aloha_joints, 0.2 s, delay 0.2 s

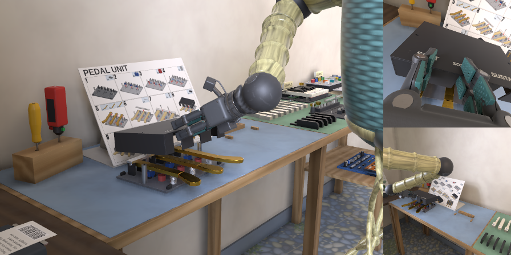R joints 81 27 55 132 0 95 121, 590 -3 144, 87 8 -48, 7 -100 -4, 47. Torso joints 802. Camera -124 826 432, 62 -74 -26, -76 -65 0
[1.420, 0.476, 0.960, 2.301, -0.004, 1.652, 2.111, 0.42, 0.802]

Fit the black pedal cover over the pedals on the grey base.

[1.399, 0.465, 0.948, 2.283, -0.026, 1.654, 2.118, 0.33, 0.802]
